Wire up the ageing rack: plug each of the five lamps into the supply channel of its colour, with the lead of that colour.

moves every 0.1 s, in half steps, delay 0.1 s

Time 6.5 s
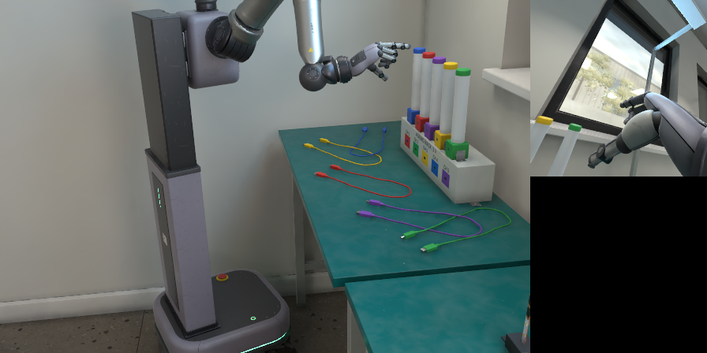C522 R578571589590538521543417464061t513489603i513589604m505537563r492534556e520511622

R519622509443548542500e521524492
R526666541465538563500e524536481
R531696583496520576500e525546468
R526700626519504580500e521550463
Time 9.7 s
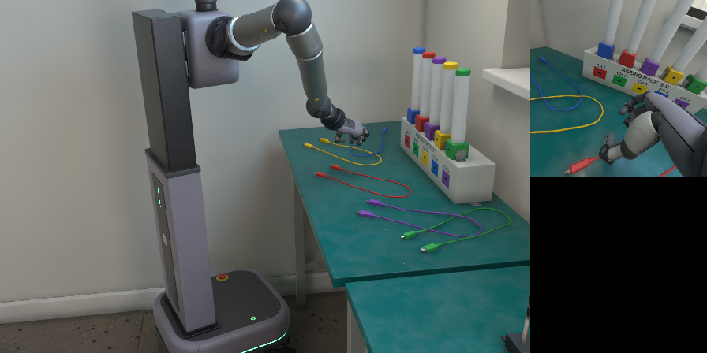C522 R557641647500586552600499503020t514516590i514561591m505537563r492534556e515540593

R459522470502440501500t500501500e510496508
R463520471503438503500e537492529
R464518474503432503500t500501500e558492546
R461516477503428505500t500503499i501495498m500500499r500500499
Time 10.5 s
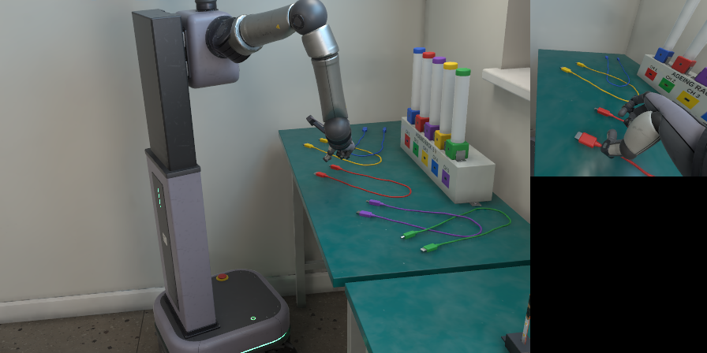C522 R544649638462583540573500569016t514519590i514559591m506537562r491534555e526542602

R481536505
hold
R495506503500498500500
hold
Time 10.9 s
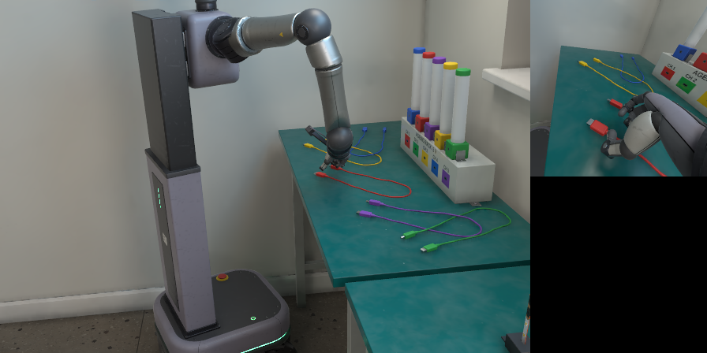C522 R540655638458583536565500576016t514519590i514560591m505537562r492534556e528548602

hold
hold
R495510505
R491520511
R485532514500502500500e489532482
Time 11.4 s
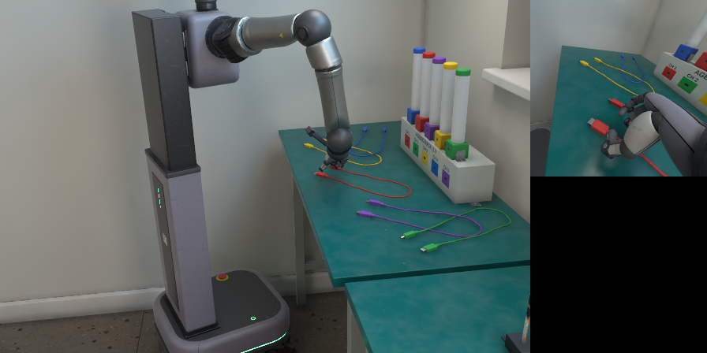C522 R539656639457583536565500576016t514519590i514560591m505537562r492534556e528550601

R485536514e486542479
R487536512
R492530508
R495520505
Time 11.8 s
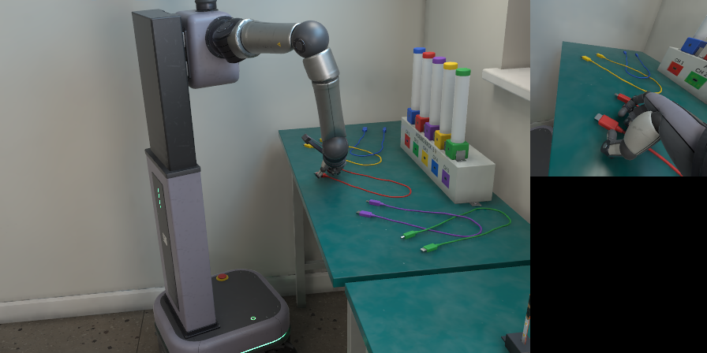C522 R537662640458583537565500576016t514519590i514560591m505537562r492534556e527555599

hold
hold
Rt500504500i500496500
Rt500505500
Ri500496500
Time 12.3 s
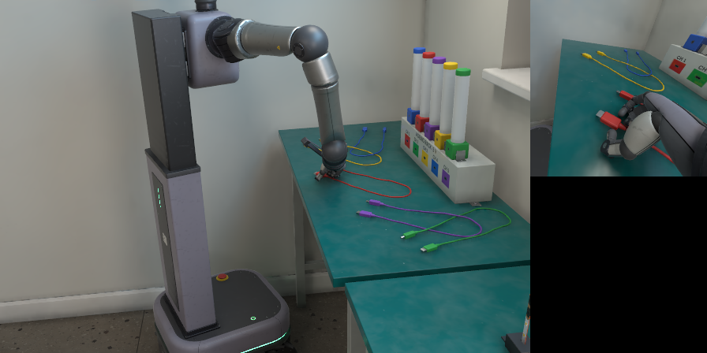C522 R537664641458583537565500576014t514520590i514558591m505537562r492534556e526557598

Ri500496500
Ri501496500
Rt500502500i501496500
Rt500503500i500495500
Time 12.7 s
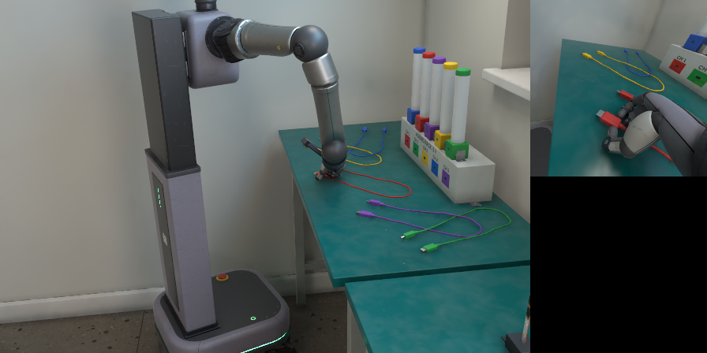C522 R537664641458583537565500576009t515523590i515554591m505536562r492534556e526557598

Rt500503500i500496500
Rt500499500i500499500
Rt500502499i501497499m500500499r500500499
Rt500505498i501495497m500500497r500500497
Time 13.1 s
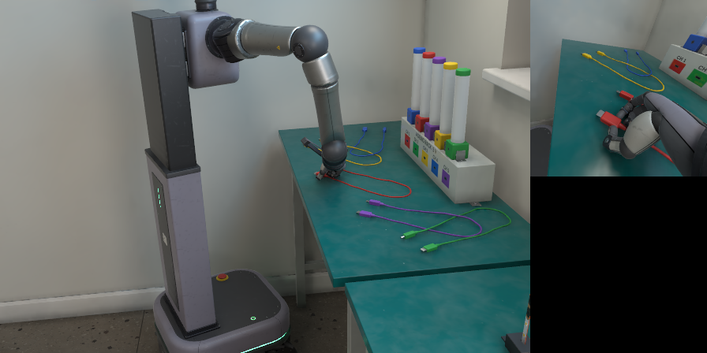C522 R537664641458583537566500576007t515524590i515551592m505536562r492534556e526557598

Rt500506498
Ri500496498m501500497
R499494502t500504499m501500497r500500498
R501488502t500503499r500500498
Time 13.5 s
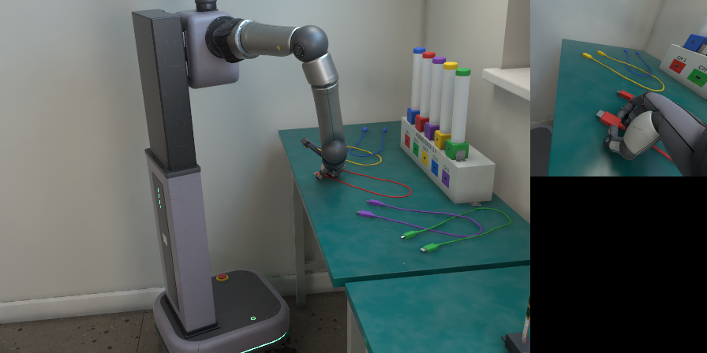C522 R537664641458583537566500576006t515525590i515551591m505537559r492534553e526557598

R500478500t500502499i500497499m500500497r500500498
R502472499r500500498
R504468499r500501498
R504470499
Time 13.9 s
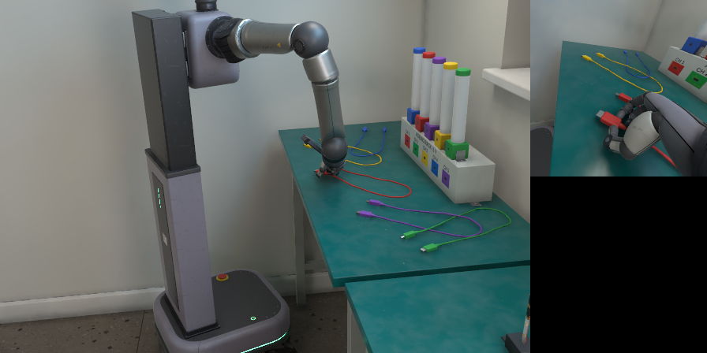C522 R537660641458583537566500576006t515525590i515551592m506537555r492534550e527553599

hold
R500490500
hold
hold
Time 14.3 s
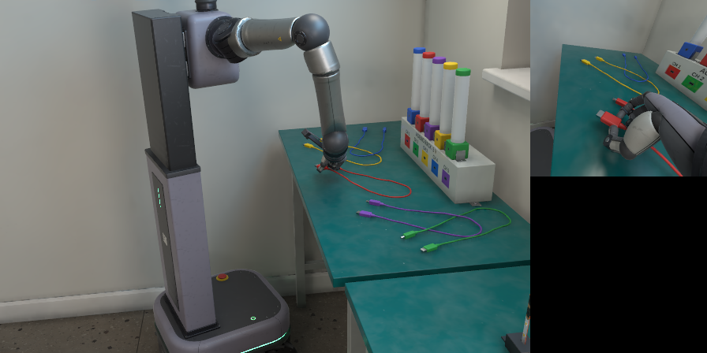C522 R538657640458583537566500576006t515525590i515551592m506537555r492535549e527551600

hold
R511488509500506500500
R527476522499516498500e490482494
R552464540499532498500e485476492
R570458554499548496500e477480483
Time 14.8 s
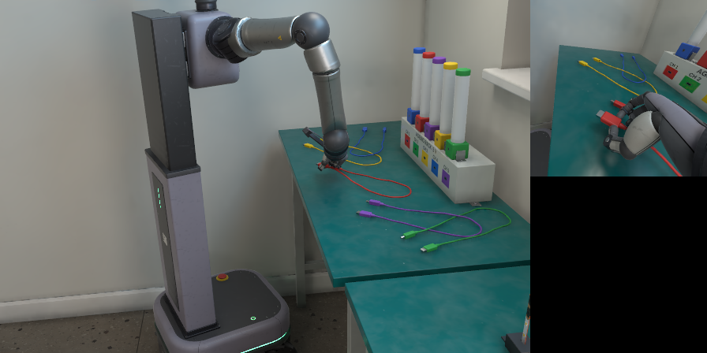C522 R541655642460583539570500572006t515525590i515551592m506537555r492535549e526548600

R585464562499562496500e459504463
R585476560499568496500e436538441
R565488549501560498500i501496498m500500501e436556441
R539494537502544499500t500503499m500501500
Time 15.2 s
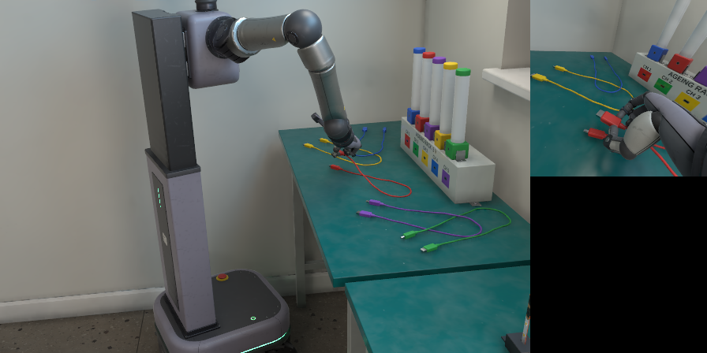C522 R556650652479584549590498543006t515525590i515551592m506537555r492535549e518552592

R525498531502532501500t500504499i501495498r500501499
R521498525501528502500t500502500i500497499
R522500521500528500500
R527500522498536501500t500502499r500500501e527504517
